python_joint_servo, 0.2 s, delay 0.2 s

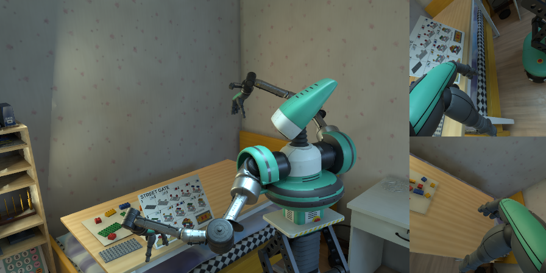R joints 124 17 -82 71 -96 94 -127, 528 -21 588, 0 0 -100, 100 0 0, 96, tips 15 -12 123, 21 106 124, 4 106 125, -13 107 122, -28 104 102. L joints -46 43 69 88 97 -104 -93, 137 597 180, 0 -1 -100, -59 81 -1, 96, tips 15 12 123, 23 -106 124, 6 -106 125, -10 -40 66, -22 -39 60. Torso joints 356. Base. Camera -991 877 971, 88 -40 -27, -43 -90 -4
right.servo_j([2.158, 0.301, -1.439, 1.238, -1.684, 1.645, -2.215])
right.gripper.move(0.096)
right.move_thumb(0.015, -0.012, 0.123)
right.move_index(0.021, 0.106, 0.124)
right.move_middle(0.004, 0.106, 0.125)
right.move_ring(-0.013, 0.107, 0.122)
right.move_little(-0.028, 0.104, 0.102)
left.servo_j([-0.800, 0.747, 1.211, 1.528, 1.698, -1.807, -1.620])
left.gripper.move(0.096)
left.move_thumb(0.015, 0.012, 0.123)
left.move_index(0.023, -0.106, 0.124)
left.move_middle(0.006, -0.106, 0.125)
left.move_ring(-0.010, -0.040, 0.066)
left.move_little(-0.022, -0.039, 0.060)
torso.move(0.356)
base.move(0.000, 0.000, 0.000)

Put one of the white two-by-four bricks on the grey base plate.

right.servo_j([2.158, 0.300, -1.439, 1.236, -1.684, 1.645, -2.216])
left.move_little(-0.021, -0.039, 0.061)
base.move(-0.004, 0.082, -0.159)
